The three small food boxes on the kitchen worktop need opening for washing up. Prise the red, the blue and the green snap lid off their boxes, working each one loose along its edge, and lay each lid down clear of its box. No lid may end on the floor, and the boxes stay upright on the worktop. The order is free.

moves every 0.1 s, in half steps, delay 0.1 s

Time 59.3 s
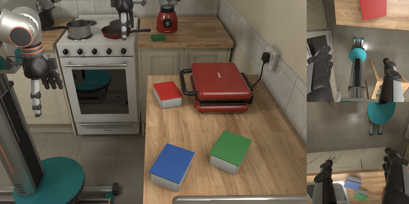C535 R414613422500600500500500600126t500425645i523574647m500574647r477574647e347517390 L468599532500600500500500400126t500576645i523426647m500426647r477426647e433553607

hold
B503500504
B512500515
B523500530
B533500544
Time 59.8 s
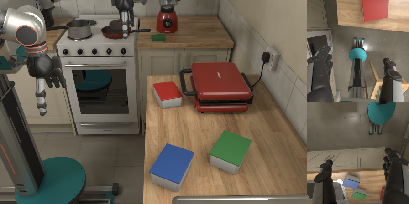C535 R417612424501600500498500600126t500425645i523574647m500574647r477574647e351517391 L469598534501600500502500400126t500576645i523426647m500426647r477426647e434553609

B541498556
B547496564
B550494568
B550490569
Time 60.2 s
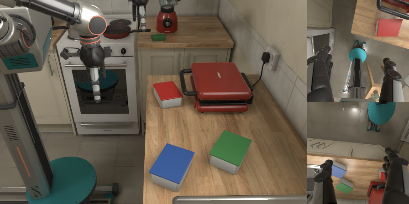C535 R456613443500600500479500598126t500425645i523574647m500574647r477574647e390517396 L486599561500600500521500402126t500576645i523426647m500426647r477426647e436553625

B547488568
B542488563
B535488554
B527489543
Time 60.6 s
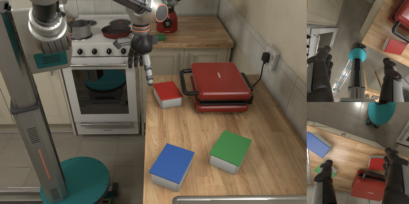C535 R492613466500600500460500592126t500425645i523574647m500574647r477574647e438517408 L497599588500600500540500408126t500576645i523426647m500426647r477426647e435553641

B516493530
B505497515
hold
hold
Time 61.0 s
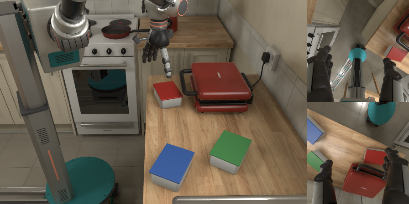C535 R503613475500600500453500588126t500425645i523574647m500574647r477574647e458517415 L498599597500600500547500412126t500576645i523426647m500426647r477426647e432553646

hold
hold
B500500500
E490496
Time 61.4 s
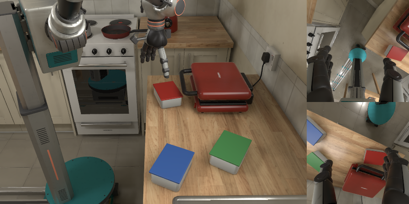C535 R502613475500600500453500588126t500425645i523574647m500574647r477574647e457517415 L497599597500600500547500412126t500576645i523426647m500426647r477426647e431553646

E466488
E437478
E418472
E420473
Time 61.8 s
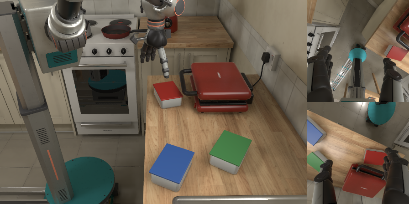C535 R501613474500600500453500588126t500425645i523574647m500574647r477574647e457517415 L497599597500600500547500412126t500576645i523426647m500426647r477426647e431553646

E444481
hold
hold
hold
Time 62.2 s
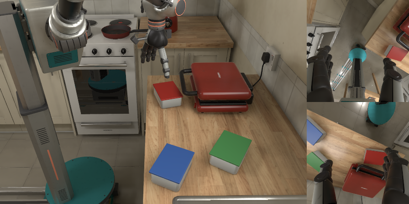C535 R502613475500600500453500588126t500425645i523574647m500574647r477574647e457517415 L497599597500600500547500412126t500576645i523426647m500426647r477426647e431553646

hold
hold
hold
hold
R503498498
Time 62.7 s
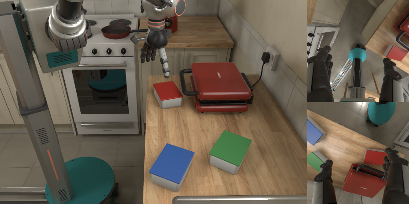C535 R502613475500600500453500588126t500425645i523574647m500574647r477574647e457517415 L497599597500600500547500412126t500576645i523426647m500426647r477426647e431553646

R513496490501500497500
R529492478503500493500
R546488463506500491500e487530463
R560486448507500489500e485542453
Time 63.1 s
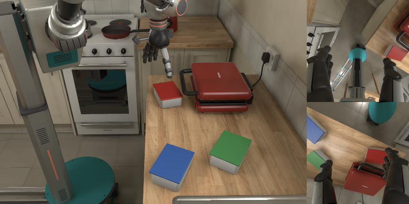C535 R505612472502600501453500588126t500425645i523574647m500574647r477574647e456519413 L497599597500600500547500412126t500576645i523426647m500426647r477426647e431553646

R571488432508500486500e483550449
R577492418508500486500e484562447
R579500406506498487500e489574446
R580512396504498488500e494584448
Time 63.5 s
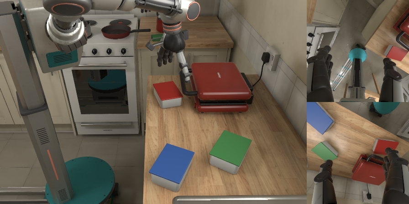C535 R520609458511599508453498588126t500425645i523574647m500574647r477574647e452531401 L497599597500600500547500412126t500576645i523426647m500426647r477426647e431553646

R578528392504496491500e502592452
R574544394503494493500e514600461
R569560402500490496500e526602473
R565572414497486499500e535600484
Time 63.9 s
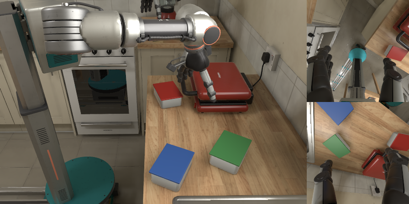C535 R537615435517597514449497586126t500425645i523574647m500574647r477574647e453552390 L497599597500600500547500412126t500576645i523426647m500426647r477426647e431553646

R562578432495484503500e547594497
R559580450493482504500e555584509
R556576466491478505500e560574518
R554566477490476506500e566560528
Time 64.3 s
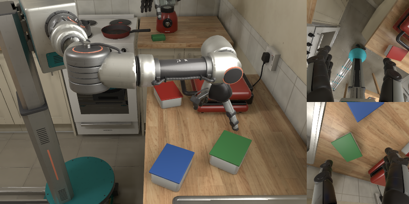C535 R551631419513598515439496579126t500425645i523574647m500574647r477574647e463573389 L497599597500600500547500412126t500576645i523426647m500426647r477426647e431553646

R551554488488476507500
R548542494485476507500
R544526499485476507500e557518540 Le502500499
R538512501487480506500e551504537
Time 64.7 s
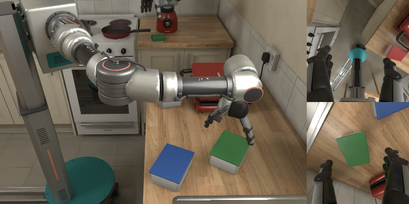C535 R563644416505599509425498566126t500425645i523574647m500574647r477574647e478584397 L497599597500600500547500412126t500576645i523426647m500426647r477426647e431553646

R535502500489482504500e544500534
R526502501490486503500e533500527
R517498501492490502500
R510498501494494501500
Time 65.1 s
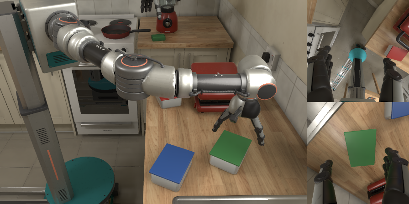C535 R570645416501600502417499555126t500425645i523574647m500574647r477574647e487585404 L497599597500600500547500412126t500576645i523426647m500426647r477426647e431553646

hold
hold
R491520505t500501500i500499500m500499500r500499500
R483542510500502500500t500505500i500495500m500495500r500495500
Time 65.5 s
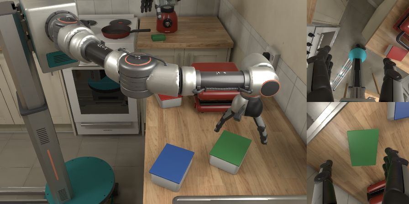C535 R571645416500600500415500553126t500425645i523574647m500574647r477574647e489585406 L497599597500600500547500412126t500576645i523426647m500426647r477426647e431553646

R478556511500504500500
R482562509502504499500t500504500i500496500m500496500r500496500
R490560506i500501500m500501500r500501500
R497552502t500507502i500496501m500496501r500496501
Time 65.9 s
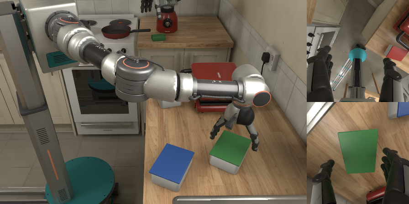C535 R567657418500600500416500555121t500430645i523568647m500568647r477568647e486587404 L497599597500600500547500412126t500576645i523426647m500426647r477426647e431553646

R500542500t500500499i500498500m500498500r500498500
R500532500t500506502i500497501m500497501r500497501
R500516500t500517503i500492502m500492502r500492502
Rt500501500i500500499m500500499r500500499
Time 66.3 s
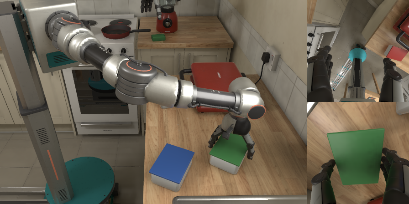C535 R567666418500600500416500555116t500433646i523566647m500566647r477566647e487589405 L497599597500600500547500412126t500576645i523426647m500426647r477426647e431553646

Rt500507501i500497500m500497500r500497500
Rt500491497i500501498m500501498r500501498
R500500500i500495499m500495499r500495499
Ri500491499m500491499r500491499
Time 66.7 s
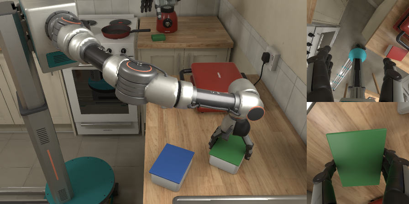C535 R567667418500600500416500555105t500439647i523562648m500562648r477562648e487590405 L497599597500600500547500412126t500576645i523426647m500426647r477426647e431553646

Rt500498499i500494500m500494500r500494500
Rt500515501i500497501m500497501r500497501
Rt500529501i500491501m500491501r500491501
Rt500500499i500496500m500496500r500496500
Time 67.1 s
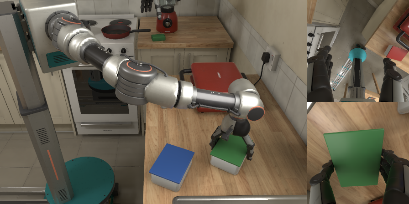C535 R567667418500600500417500555102t500436646i523556647m500556647r477556647e487590405 L497599597500600500547500412126t500576645i523426647m500426647r477426647e431553646

Rt500506500i500493500m500493500r500493500
Rt500520501i500486500m500486500r500486500
Rt500535500i500483501m500483501r500483501
hold
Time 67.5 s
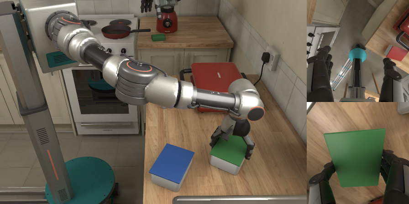C535 R567667418500600500417500555095t500441645i523554647m500554647r477554647e487590405 L497599597500600500547500412126t500576645i523426647m500426647r477426647e431553646

Rt500535498i500479500m500479500r500479500
hold
Rt500533498
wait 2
Rt500517501i500489500m500489500r500489500
Rt500500501i500500501m500500501r500500501
Rt500499500i500501500m500501500r500501500
Rt500499500i500501500m500501500r500501500
Ri500501500m500501500r500501500
hold
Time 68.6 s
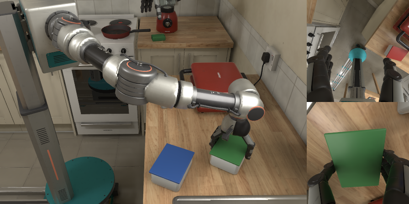C535 R567667418500600500417500555100t500439644i523557647m500557647r477557647e487590405 L497599597500600500547500412126t500576645i523426647m500426647r477426647e431553646

Ri500501500m500501500r500501500
Rt500500501
R500498500
R500492500
R500492500t500496500i500504500m500504500r500504500
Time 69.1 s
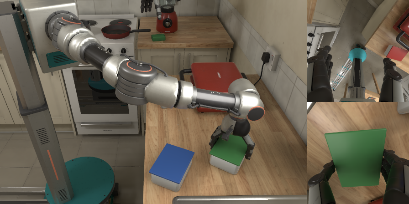C535 R567667418500600500417500555102t500438645i523558647m500558647r477558647e487590405 L497599597500600500547500412126t500576645i523426647m500426647r477426647e431553646

R500496500i500505500
Rt500497500m500504500r500504500
Rt500499500
hold
hold
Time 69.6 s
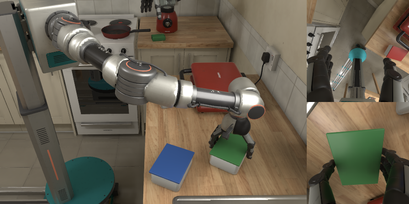C535 R567666418500600500417500555110t500435645i523562647m500562647r477563647e487589404 L497599597500600500547500412126t500576645i523426647m500426647r477426647e431553646

R500496500
R500488500
R500488500t500505500i500496500m500496500r500496500
R500494500t500510502i500496501m500496501r500496501
Rt500503500i500499500m500499500r500499500
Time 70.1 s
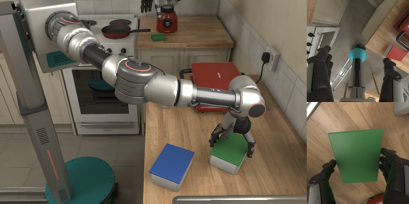C535 R567664418500600500417500555108t500436645i523562647m500562647r477562647e486589404 L497599597500600500547500412126t500576645i523426647m500426647r477426647e431553646

Rt500504501i500498500m500498500r500498500
Rt500515501i500491501m500491501r500491501
Rt500528500i500484501m500485501r500485501
R500498500t500533499i500482501m500482501r500482501
R500492500t500534498i500481501m500481501r500481501
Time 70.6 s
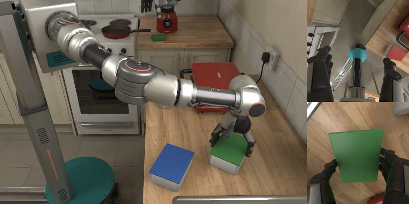C535 R567664418500600500417500555100t500441645i523559647m500559647r477559647e486589404 L497599597500600500547500412126t500576645i523426647m500426647r477426647e431553646

R500484500t500534498r500481501
R500476500t500533498m500482501r500482501
R498470504t500530499i500483501m500483501r500483501
R494468509t500527500i500485501m500485501r500485501
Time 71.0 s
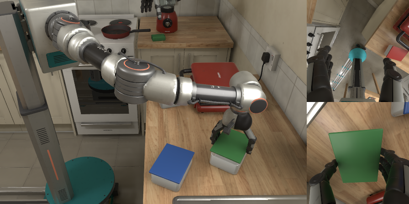C535 R567660418500600500417500555100t500441645i523558647m500558647r477558647e486588404 L497599597500600500547500412126t500576645i523426647m500426647r477426647e431553646

R495474508t500524500i500486501m500486501r500486501
Rt500522500i500488501m500488501r500488501
R500498500t500521501
Rt500520501i500489501m500489501r500489501
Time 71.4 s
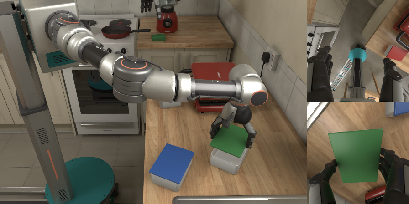C535 R566655420500600500416500555100t500440645i523558647m500558647r477558647e485587403 L497599597500600500547500412126t500576645i523426647m500426647r477426647e431553646

Rt500519501i500490501m500490501r500490501
R500492500
R498476501500498500500
R498460501500494500500t500520501i500489501
R498448501500492500500
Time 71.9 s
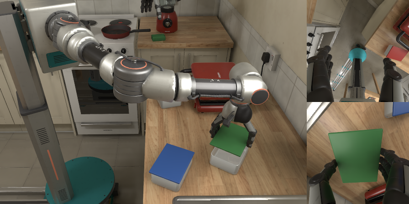C535 R566653420500600500416500554100t500440645i523558647m500558647r477558647e485586402 L497599597500600500547500412126t500576645i523426647m500426647r477426647e431553646

R492442514500492500500
R482438532498488501500
R469450549498486501500
R456474566500484500500
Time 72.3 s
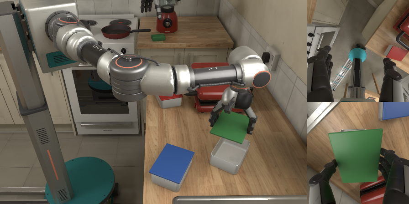C535 R564642422501600500413500549100t500440645i523558647m500558647r477558647e483584401 L497599597500600500547500412126t500576645i523426647m500426647r477426647e431553646

R452490576501482502500
R452498578501482502500
R450504579501482502500
R450510579501482502500
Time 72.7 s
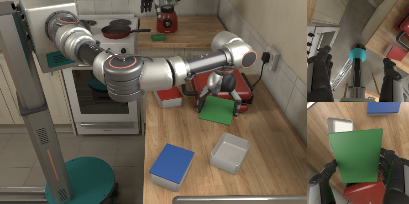C535 R553636439501600499407501536100t500440645i523558647m500558647r477558647e480583399 L497599597500600500547500412126t500576645i523426647m500426647r477426647e431553646

R456526571501484502500
R466554556501484502500
R478576534502486503500
R492584514504488502500
